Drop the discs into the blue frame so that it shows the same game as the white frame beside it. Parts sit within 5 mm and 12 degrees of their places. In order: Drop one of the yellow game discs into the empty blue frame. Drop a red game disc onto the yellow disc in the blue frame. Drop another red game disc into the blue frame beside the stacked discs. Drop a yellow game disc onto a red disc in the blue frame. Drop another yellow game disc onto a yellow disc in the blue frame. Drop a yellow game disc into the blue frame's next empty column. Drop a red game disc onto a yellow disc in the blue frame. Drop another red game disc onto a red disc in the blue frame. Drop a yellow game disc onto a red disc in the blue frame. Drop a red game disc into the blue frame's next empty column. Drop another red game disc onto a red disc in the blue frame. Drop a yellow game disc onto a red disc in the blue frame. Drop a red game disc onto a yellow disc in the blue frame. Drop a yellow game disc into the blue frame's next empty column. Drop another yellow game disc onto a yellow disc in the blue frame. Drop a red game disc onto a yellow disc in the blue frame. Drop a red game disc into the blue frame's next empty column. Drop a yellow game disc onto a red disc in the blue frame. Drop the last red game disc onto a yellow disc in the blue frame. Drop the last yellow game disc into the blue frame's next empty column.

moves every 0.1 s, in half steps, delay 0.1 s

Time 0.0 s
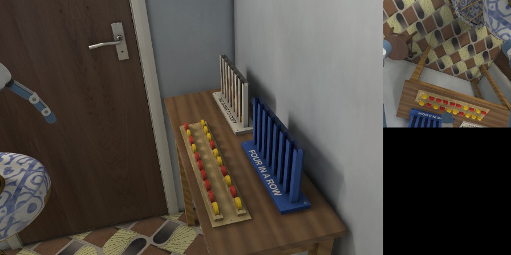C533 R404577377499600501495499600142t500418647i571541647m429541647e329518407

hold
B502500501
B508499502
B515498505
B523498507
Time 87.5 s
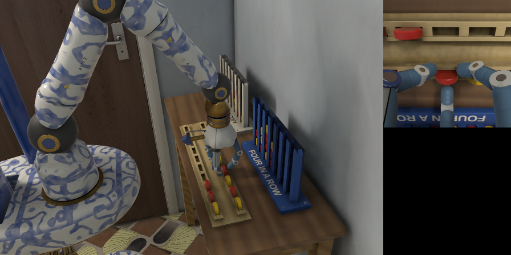C533 R504655434500600500532500595028t500478646i519511647m480511646e452531423

R500506500t500501500i498499500m501499500
Rt500504500i497498500m503498500
Rt500503501m502499501
Rt500504500m503498500
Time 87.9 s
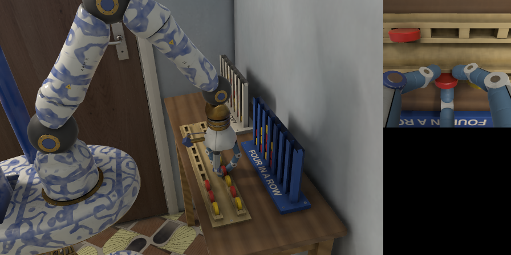C533 R504656434500600500532500595018t500483646i514508646m485509646e453532423

R500496500t500501499i498499499m501499499
R500484500t500504498i494497497m505497497
R501466499t500506497i491496495m508495495
R506438500i493497496
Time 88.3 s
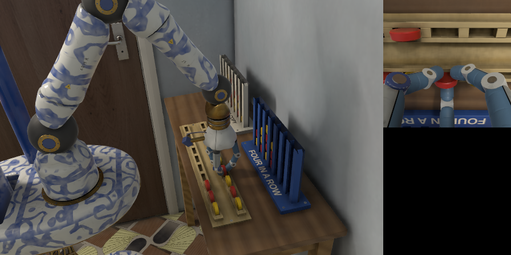C533 R504655434500600500532500595012t500486646i512506646m486508646e452531423

R510416501m509495496
R518400501i496501499
R527396500
R537398498m509494496
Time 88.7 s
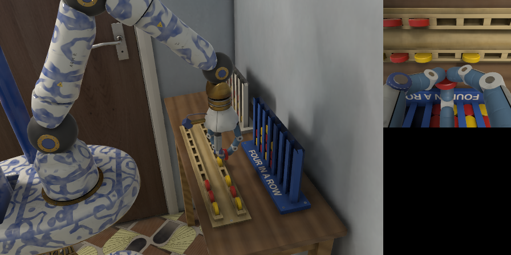C533 R506639434500600500532500595007t500489645i509503644m487508646e444526421

R547400499
R557406500i495502499
R565414500m508494495
R578426501i495503499
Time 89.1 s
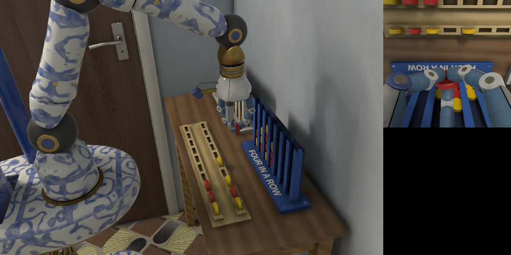C533 R516618434500600500532500595007t500489645i509503644m487508646e441525420

R587444503
R584474506
R577498508
R554520506
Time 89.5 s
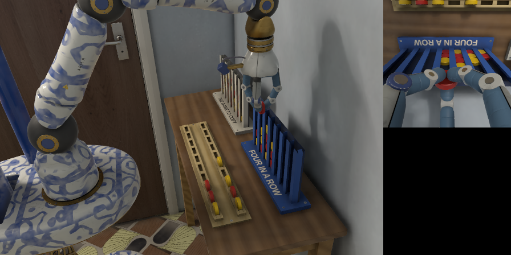C533 R532606434500600500532500595007t500489645i509504645m487508646e453532421

R533532503
R513534501
R506528500
R500518500
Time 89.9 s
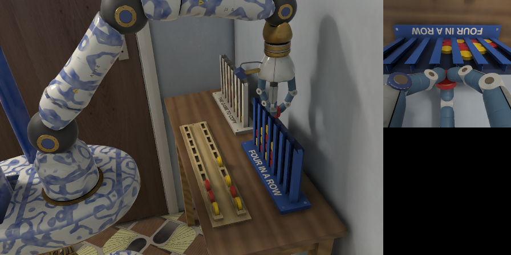C533 R540611435500600500532500595007t500489645i508504645m487508646e461538422

Rt499502499i496504499m509493495
hold
hold
R501504501t500503499i496498498m508496496
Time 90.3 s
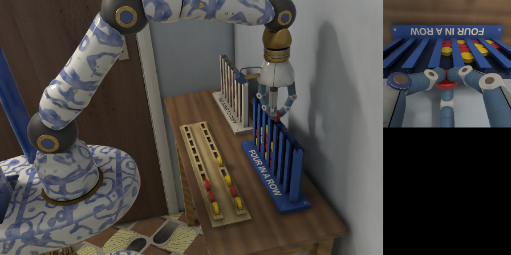C533 R540614435500600500532500595007t500489645i508504644m487507646e461538422

R501508501t500499500i499500499m505498498
R499508501t500492501i507505501m498502499
R499506501t500488501i511509502m493504500
Rt500488502i512509503m492504501
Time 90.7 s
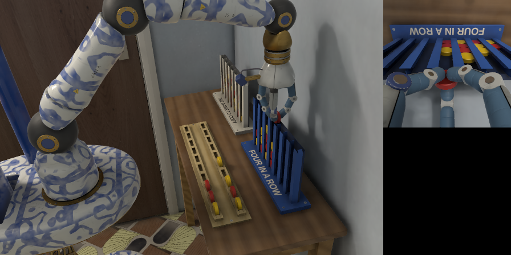C533 R540615435500600500532500595010t500487645i510504644m486508646e461538422

hold
Rt500497501i504502501
Rm499501500
hold
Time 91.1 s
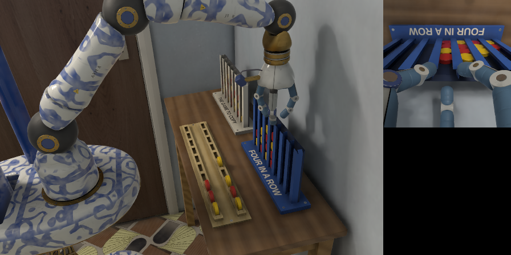C533 R540615435500600500532500595032t500476647i521512647m479512647e461538422

hold
R492492500
R480482501
R452482505
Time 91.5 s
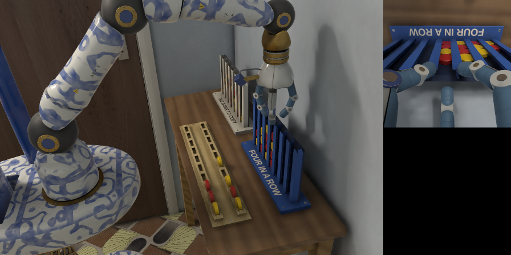C533 R539614436500600500532500595032t500475647i521512647m479512647e461538422

R424490512
R406504517
R399520522
R402540524
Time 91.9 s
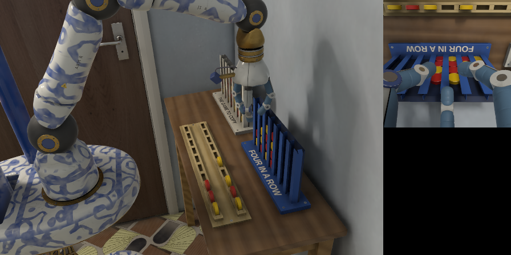C533 R523614438501600500532500595032t500475647i521512647m479512647e449529422

R412554525
R429572522
R446588518501500501500
R465602512
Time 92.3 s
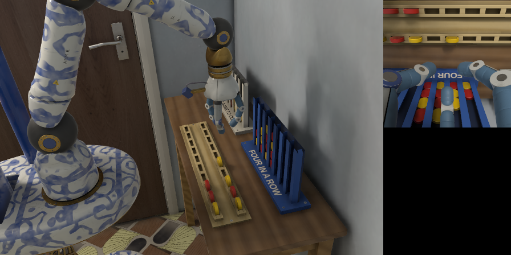C533 R506627443501600500532500595032t500475647i521512647m479512647e438524423

R480602507
R490590505
R496572502
R500550500
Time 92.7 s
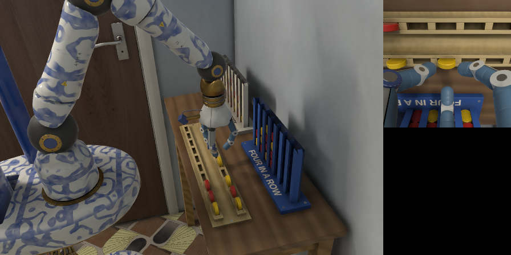C533 R502647445500600500532500595033t500475647i521512647m479512647e445527425

R500536500
R500520500
hold
hold
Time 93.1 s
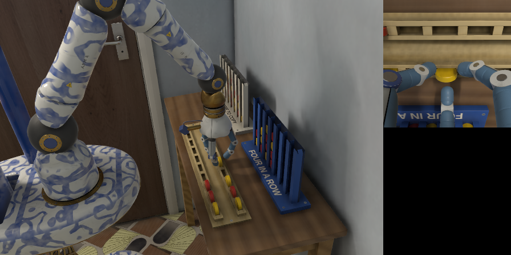C533 R502653445500600500532500595033t500475647i521512647m479512647e450531426

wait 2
R500508500t500503500i498499500m501499500
R500516500t500508500i493496500m506496500
R500516500t500509500i492496500m508495500
R500512500t500505498i494497497m505497498
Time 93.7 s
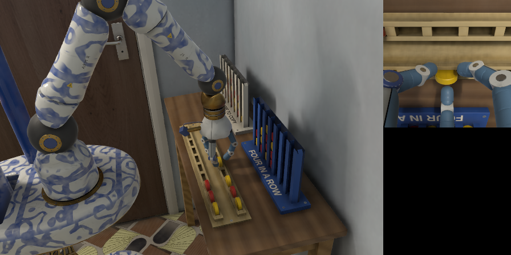C533 R502655445500600500532500595028t500478647i519511647m480512647e451531427

Rt500503500i498499500m501499500
Rt500503500i497498500m504498500
Rt500503499i497498499m504498499
Rt500502500i499499500m501500500
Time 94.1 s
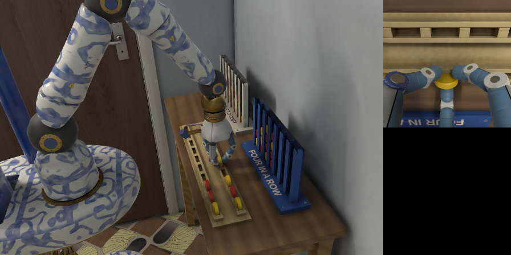C533 R502657445500600500532500595016t500485647i514508647m485509646e452532427

R500496500t500502499i498499499m502499499
R500482500t500505498i495498498m506496497
R501464499t500507497i491496496m510494495
R506434497
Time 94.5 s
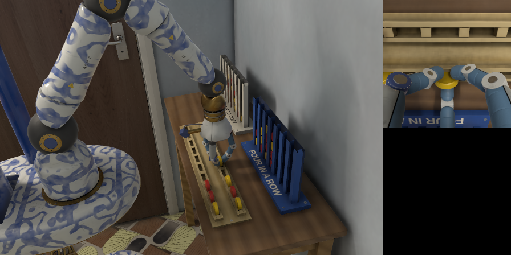C533 R502655445500600500532500595012t500487646i512506646m486508646e452531427

R512410492i494499497m509494495
R523398486i496501498
R534396480i496502499
R544400472i496503499
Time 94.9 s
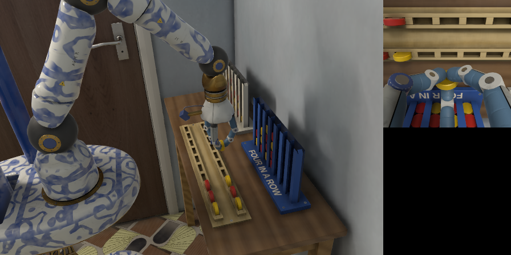C533 R505638443501600500532500595007t500490645i509503644m487508646e443526423

R554402465m508493495
R562410462
R569418460
R580432459
